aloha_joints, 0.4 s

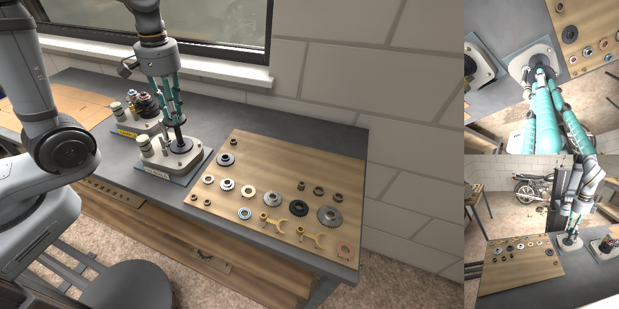R joints 36 -20 3 113 -22 77 -55, 447 -170 181, -1 0 -100, 30 -96 -1, 28. Torso joints 722. Base. Camera 27 -577 557, 63 33 -70, 43 -90 -4
[0.636, -0.352, 0.048, 1.964, -0.380, 1.346, -0.964, 0.22, 0.722, 0.000, 0.000, 0.000]

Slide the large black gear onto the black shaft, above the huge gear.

[0.636, -0.351, 0.058, 2.000, -0.360, 1.288, -0.944, 0.14, 0.722, 0.000, 0.000, 0.000]
